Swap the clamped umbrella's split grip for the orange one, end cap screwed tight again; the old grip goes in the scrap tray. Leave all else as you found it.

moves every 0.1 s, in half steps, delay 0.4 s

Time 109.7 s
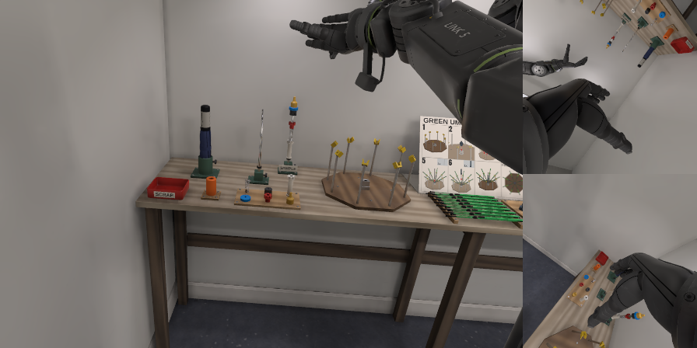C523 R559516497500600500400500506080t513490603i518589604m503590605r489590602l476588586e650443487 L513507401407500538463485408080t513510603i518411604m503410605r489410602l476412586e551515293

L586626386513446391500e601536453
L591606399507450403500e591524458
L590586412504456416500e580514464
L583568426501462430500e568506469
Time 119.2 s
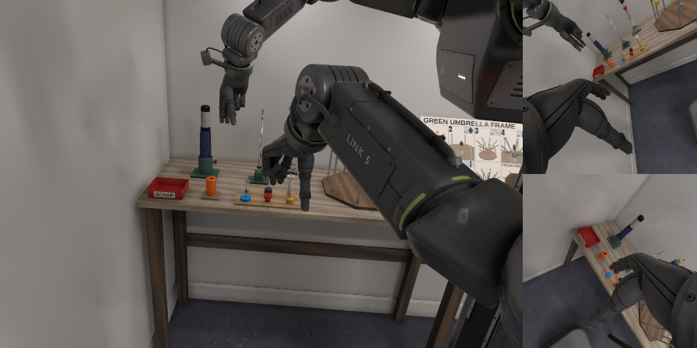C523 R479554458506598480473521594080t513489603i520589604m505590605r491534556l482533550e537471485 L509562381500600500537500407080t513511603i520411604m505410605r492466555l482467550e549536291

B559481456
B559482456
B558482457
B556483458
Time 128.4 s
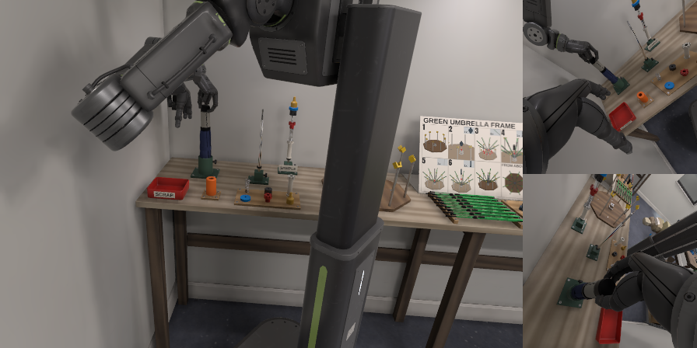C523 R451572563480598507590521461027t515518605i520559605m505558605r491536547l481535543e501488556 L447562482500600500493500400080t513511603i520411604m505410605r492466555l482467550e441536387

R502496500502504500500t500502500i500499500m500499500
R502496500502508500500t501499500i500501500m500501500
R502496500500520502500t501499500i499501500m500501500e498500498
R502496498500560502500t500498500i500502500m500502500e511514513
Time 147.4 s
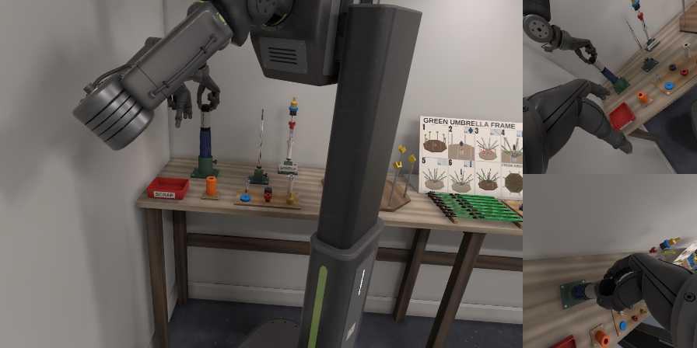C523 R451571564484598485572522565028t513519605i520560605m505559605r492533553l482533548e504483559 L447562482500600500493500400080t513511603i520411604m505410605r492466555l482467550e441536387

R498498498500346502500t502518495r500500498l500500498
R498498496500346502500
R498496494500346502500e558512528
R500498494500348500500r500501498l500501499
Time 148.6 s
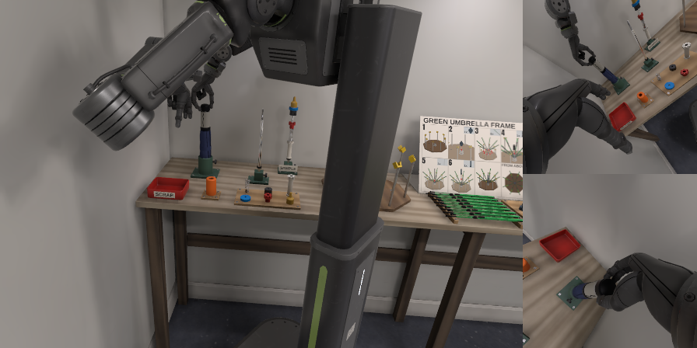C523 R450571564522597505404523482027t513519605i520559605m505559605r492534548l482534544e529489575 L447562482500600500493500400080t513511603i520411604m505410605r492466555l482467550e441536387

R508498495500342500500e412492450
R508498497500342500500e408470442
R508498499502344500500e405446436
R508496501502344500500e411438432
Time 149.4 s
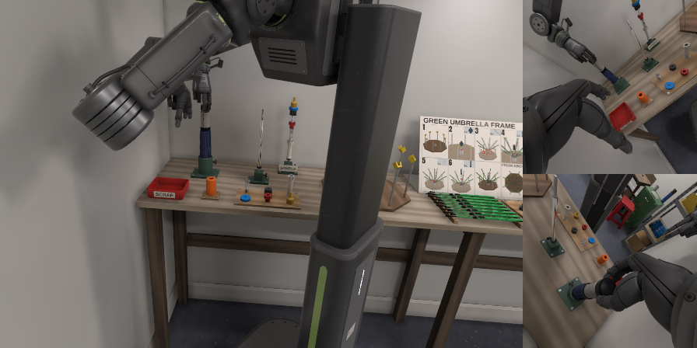C523 R450571563491598520537521410027t514519605i520559605m505558605r492534548l482534544e510495564 L447562482500600500493500400080t513511603i520411604m505410605r492466555l482467550e441536387

Rm500492497r499501500
hold
hold
R504498500500502500500t500513497i499493498m500494498
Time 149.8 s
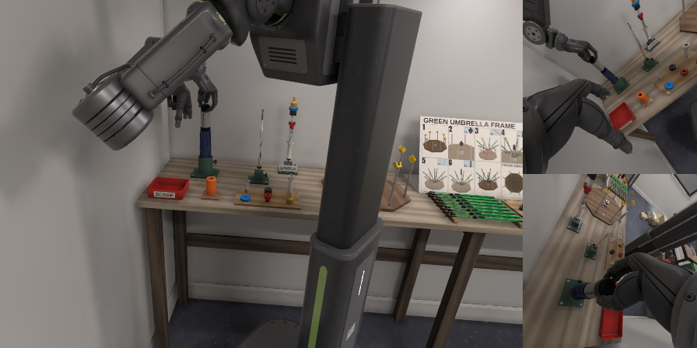C523 R451571564480598509588522458027t513519605i520559605m505558605r492535547l482535543e500486555 L447562482500600500493500400080t513511603i520411604m505410605r492466555l482467550e441536387

R504498500500504500500t500504500i500498500m500498500
R504498500500510500500t500499500i500501500m500501500
R502498500500520502500t500499500i500502500m500501500
R502498498500558502500t500499500i500502500m500502500e517520515
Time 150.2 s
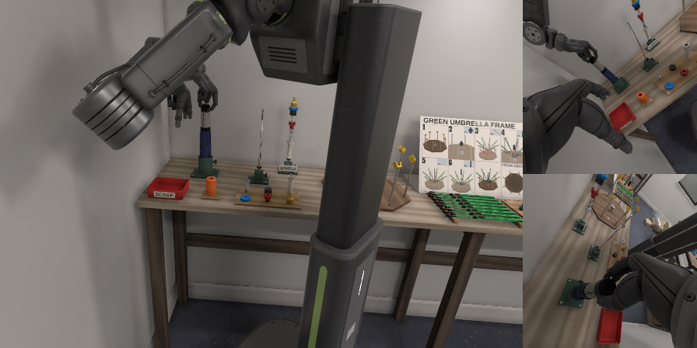C523 R451571564480598508590521462027t513519605i520559605m505559605r491536547l482535543e500486555 L447562482500600500493500400080t513511603i520411604m505410605r492466555l482467550e441536387

R500498496500600502500t500498500i500503500m500502500e532528532
R500498498500632500500t500496500i500504500m500505500r500500501l500500501
R500500500500644500500m500503500r501498503l500498502
R500500500500648500500t500498500i499501500r500498505l501498505e566514552
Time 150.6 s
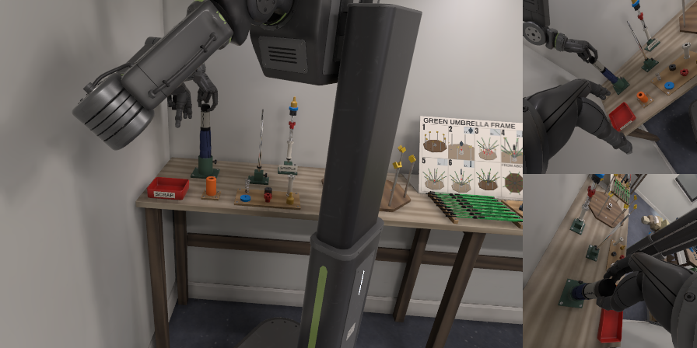C523 R451571564481598509588521457031t512517605i521561606m505560606r491536547l482535543e500486555 L447562482500600500493500400080t513511603i520411604m505410605r492466555l482467550e441536387

R500500498500650500500r500499503l500499503e576512555
R500498498498650502500r500500502
R498496500498650502500t500501500r500500502l500500501
R498496502498650504500e558472534
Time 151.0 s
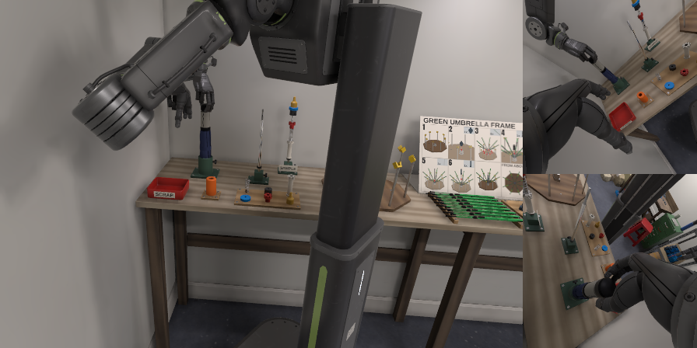C523 R450571564490598520545522413038t512514605i521565606m505565606r491535548l481535544e506490561 L447562482500600500493500400080t513511603i520411604m505410605r492466555l482467550e441536387

R498496502500650502500r500500502l501500501e548464525
R500498500500646504500r500500502l500500501e533460516
R500498498498640504500l500500501
R500498500498632504500l500500501e477426480
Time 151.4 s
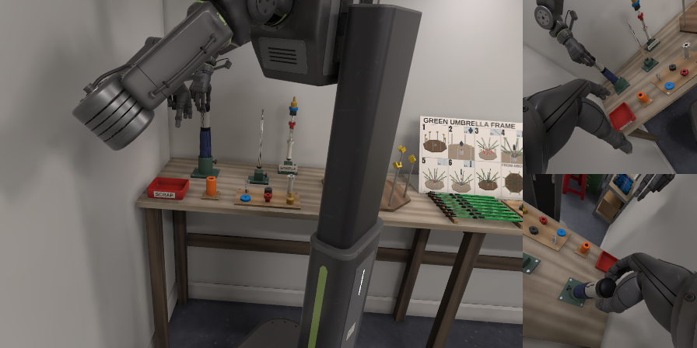C523 R450571564509597521464523410038t512513605i520565606m505565606r492534552l481534547e518490569 L447562482500600500493500400080t513511603i520411604m505410605r492466555l482467550e441536387

R502496500498624502500r500500501e473446480
R502498500498622500500l500500501e492492495
R502498500500630502500e513550513
R502498504500640502500e515570515
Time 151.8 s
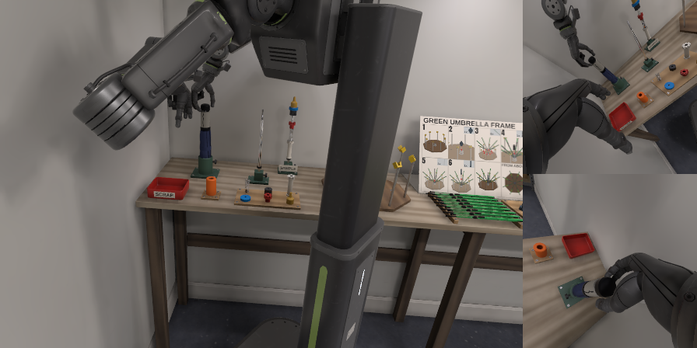C523 R451571564521597509408523468038t512514605i520565606m505565606r492534555l482534548e524482572 L447562482500600500493500400080t513511603i520411604m505410605r492466555l482467550e441536387

R505496508502648504500l501499501
R505498508502652502500
R506498504502652502500e448518472
R506500498502652500500e433504460
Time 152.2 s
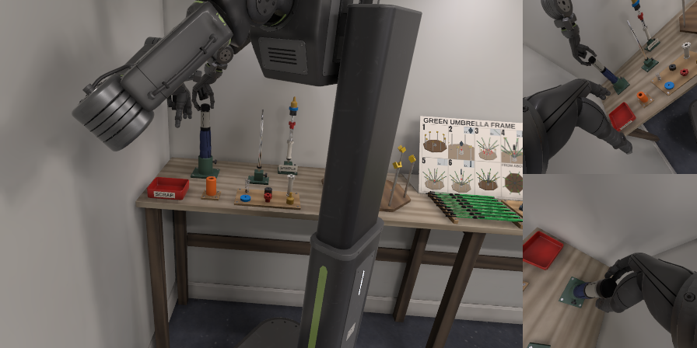C523 R450571563522597492409523536038t512514605i520565606m505565606r492534555l482534549e522478571 L447562482500600500493500400080t513511603i520411604m505410605r492466555l482467550e441536387

R506498498502650500500e424488451
R506498496500636498500e428480449
R506498498500592498500
R504498498500548500500
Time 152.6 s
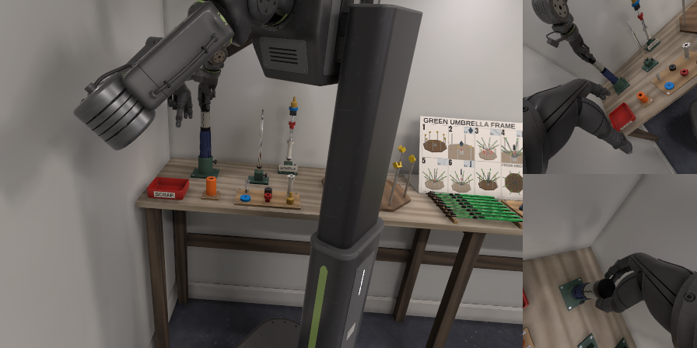C523 R451571564507597479467522592038t512514605i520565606m505565606r492534556l482533550e520486570 L447562482500600500493500400080t513511603i520411604m505410605r492466555l482467550e441536387

R504498500
hold
hold
R502498500500498500500t500502500i500498500m500498500
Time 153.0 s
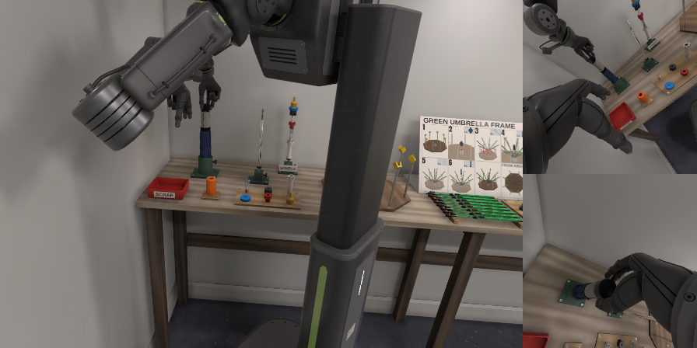C523 R450571564491598480541522589038t512514605i520565606m505565606r492534556l482533550e509484563 L447562482500600500493500400080t513511603i520411604m505410605r492466555l482467550e441536387

R502498500500494500500t500506500i500494500m500494500
R502498500500492500500
R502500500500492500500t500506500i500494500m500494500
R502500500500490500500t500504499i500498499m500497499
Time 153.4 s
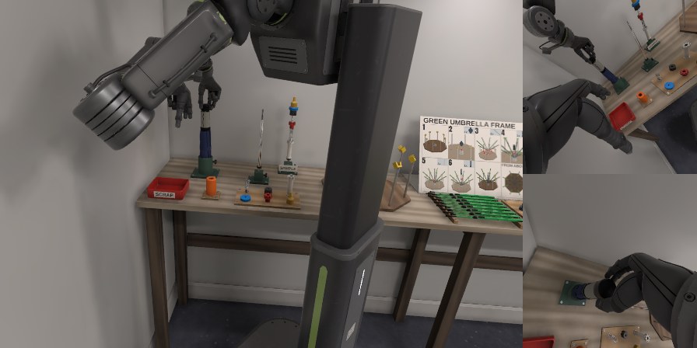C523 R451571564489598481547522586038t512514605i520565606m505565606r492534556l482533550e508483563 L447562482500600500493500400080t513511603i520411604m505410605r492466555l482467550e441536387

R502500500500480500500t501511497i499495498m500494497r500500498l500500498
R500498500500442500500t502518495i499492498m500492496e513488509
R500498500500398500500t501519495i499491498m500491497r500500497l501500498
R498498500500366500500l501500498e557496538
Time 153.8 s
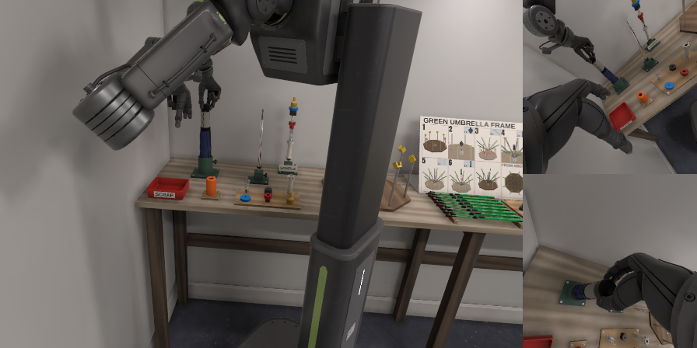C523 R451570564490598481544522587030t512517605i520560606m505561606r492534556l482533550e509483563 L447562482500600500493500400080t513511603i520411604m505410605r492466555l482467550e441536387

R498498498500352500500r500500498e567516545
R498498498500348500500r500500498l500500498
R500498498500348502500r500500498l500500498e569524539
R500498496500346502500
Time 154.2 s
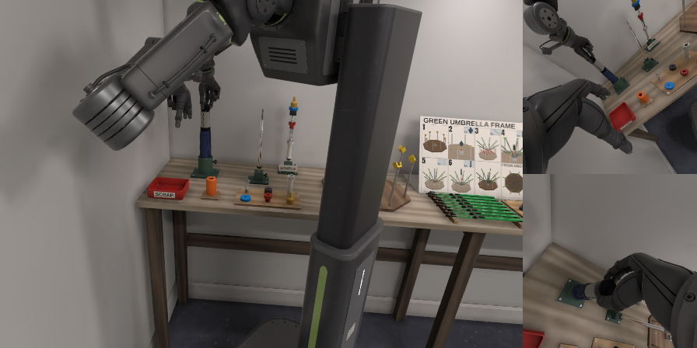C523 R450571564496598479519522596027t513519604i520559605m505560605r492533554l482533548e511482564 L447562482500600500493500400080t513511603i520411604m505410605r492466555l482467550e441536387

R502498496498348500500t499518495r500500498l500501498
R502498496498352500500
R502498496498356502500
R502498496498358502500r500501498l500501499
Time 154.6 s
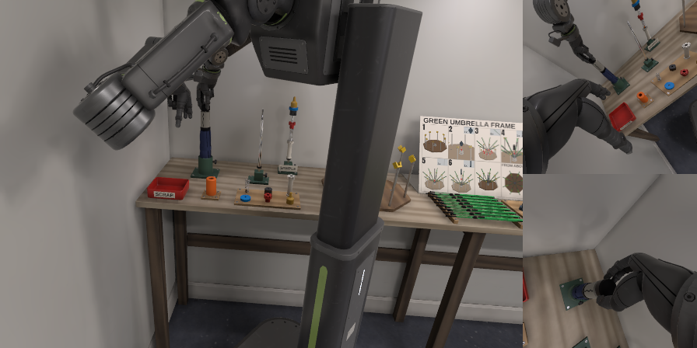C523 R450571564514598483440522577027t514519604i520559605m505559605r492533551l482533546e522484571 L447562482500600500493500400080t513511603i520411604m505410605r492466555l482467550e441536387

R504498496498356502500
R504498496498354500500
R506498496498350500500e458552479
R506498496498348500500
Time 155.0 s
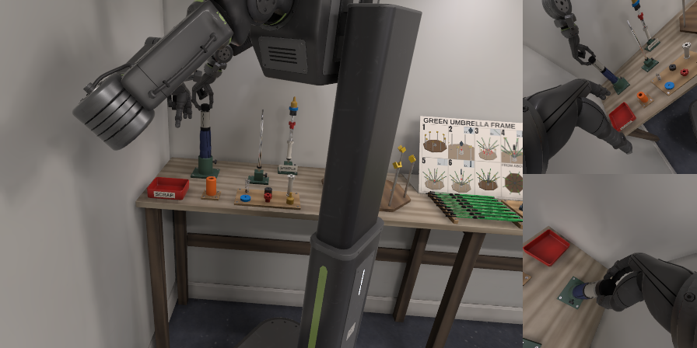C523 R450571564523597500403523504027t514519604i520559605m505559605r492533549l482534544e528486574 L447562482500600500493500400080t513511603i520411604m505410605r492466555l482467550e441536387

R506498498498346498500t498517495r500501499l500501499e425522459
R508498497498346498500e417506454
R508498497498346498500e408476446
R506496500500346498500e408460440
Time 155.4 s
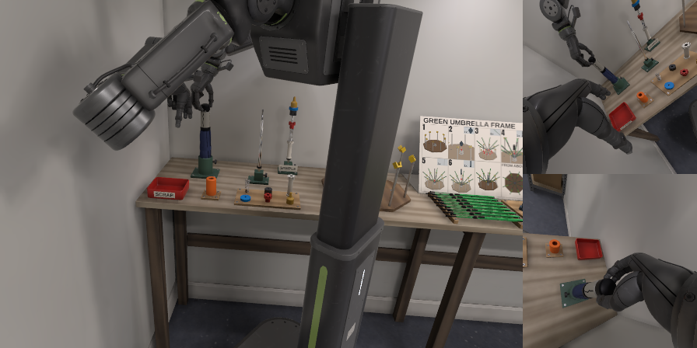C523 R450571564515597517432523431027t514520604i520559605m505560605r492534548l482534543e527496573 L447562482500600500493500400080t513511603i520411604m505410605r492466555l482467550e441536387

R506492500500348498500r499501500e405438432
R504490500500382498500e430446443
R504490500500430498500e455466463
hold
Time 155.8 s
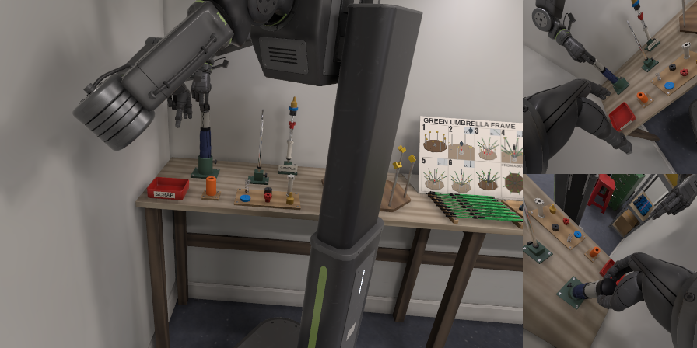C523 R451571564497597522510522403027t512520604i520559605m505560605r492535547l482535543e515497567 L447562482500600500493500400080t513511603i520411604m505410605r492466555l482467550e441536387

hold
hold
Rt500513497i499493499m500491497
R502494498t500511498i499494499m500492498 L502498504t500496501i500507501m500504500
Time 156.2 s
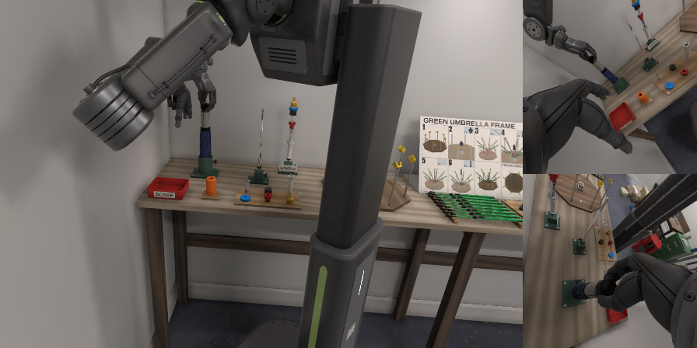C523 R451570564483598514572522434027t512520604i520559605m505560606r491536547l482535542e504488559 L447562482500600500493500400080t513511603i520411604m505410605r492466555l482467550e441536387

R502482498 L503498518t500491501i500512501m500509500e485498521
R504464498m500492497e500470498 L505498538t500489501i500514501m500512500e473500542
R512440495500498500500t501512497e508446505 L505496566t500487500i500505500m500512500e461502573
R527424490500496500500e523426512 L506494592t500495500i500504500m500505500e455504599
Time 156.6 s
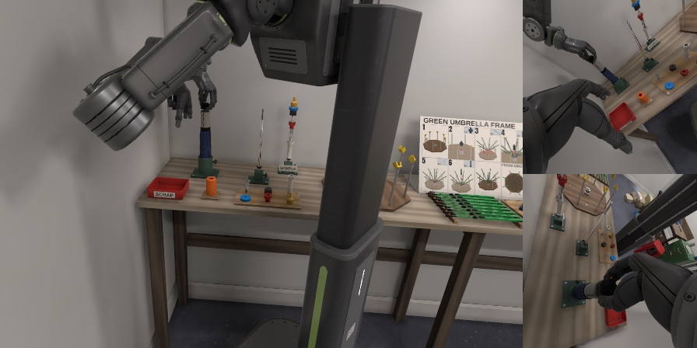C523 R451569564483598514574522436027t511520604i520559605m505560606r491536547l482535542e503488558 L447562482500600500493500400080t513511603i520411604m505410605r492466555l482467550e441536387

R559426478500490500500t502513497m500493498e552424532 L506492616t500495500i500503500m500505500e448496624
R588440466500486500500t502515497m500492498e573428545 L509490632t500495500l500500499e447484640
R611458456500482500500t502516496i499493498m500491497e585436546 L510488642t500499500i501500500m500501500e450470646
R623470449500480498500t502517496e585442538 L510488644t499500500i501500500m500501500e468470647
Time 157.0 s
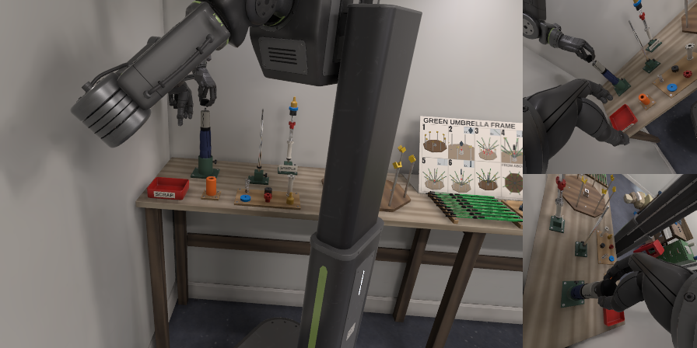C523 R451565563483598514574522436027t511519604i520558605m505560605r491536547l482535542e503483558 L447562487500600500493500400063t513499605i520425606m505423605r492466555l482467550e438537393

R627476447500480498500e582448532 L508490644t500501500e490480645
R626480443498480498500e580454525 L508490642i500501500e510488642
R626482443498478498500e578460521 L508490642
R625482445498478498500e573464515 L508490642502498502500
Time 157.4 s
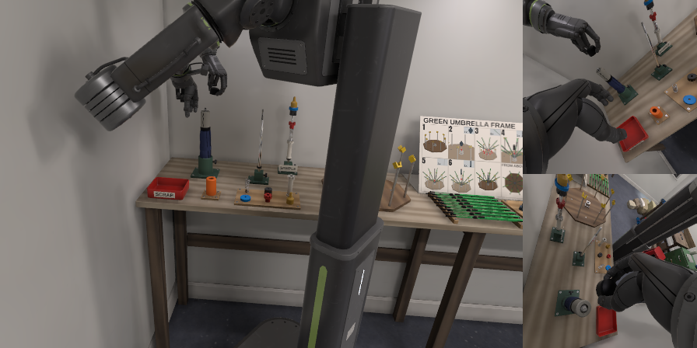C523 R462554559482597513578523442026t511520604i520558605m505560605r491536547l482535542e514470565 L448561508501600499493499400054t513493605i520427606m505427605r492466555l482467550e429535414

R615484450500480498500e567470511 L510490642e535470634
R601486457500484498500e559478508 L509496638e535456626
R578490465498488498500e547490509 L509510624e540458612
R554492474498492498500e535502510 L505524602
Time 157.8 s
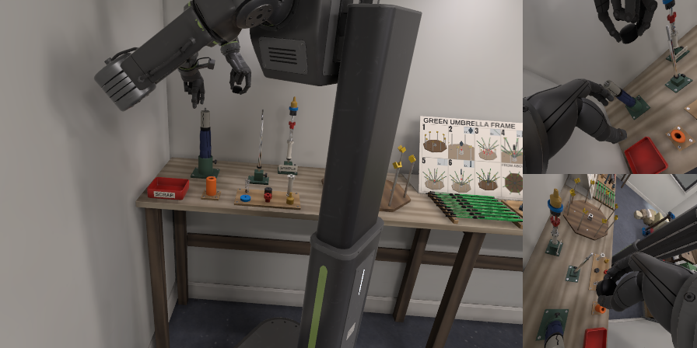C523 R483551550480597511584523452026t512520604i520558605m505560605r491536547l482535542e528461569 L449560532500600499493499400054t513494605i520427606m505427605r492466555l482467550e429532438

R529494484e521508509 L503534566
Rt502513497i499494499m500492498 L500534534
R504498494t502511498i499495499m500493498 L499526510
hold
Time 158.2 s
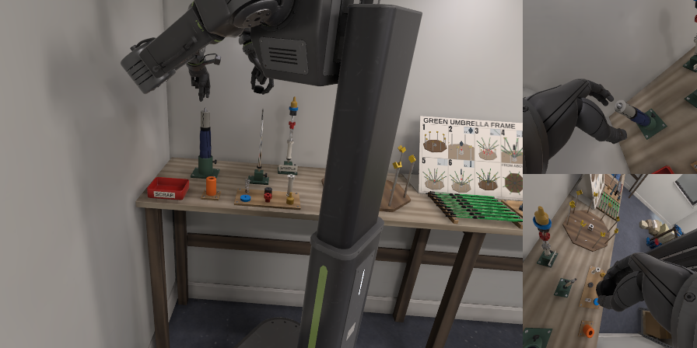C523 R500548543479597509589523460026t512520604i520558605m505560605r491536547l482535542e539456571 L451560555500600499494499400054t513494605i520428606m505427605r492466555l482467550e435526459

hold
Rt501512497
hold
hold
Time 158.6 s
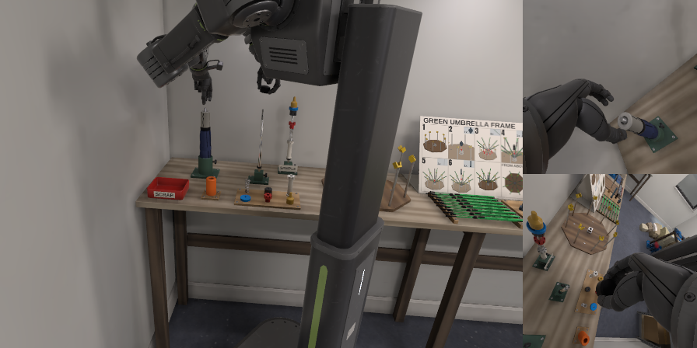C523 R504548541480598508590522462027t512520604i520558605m505560606r491536547l482535542e542457572 L451565564500600499494499400054t513494605i520428606m505427605r492466555l482467550e440525467

L502498496
hold
R498498494
hold
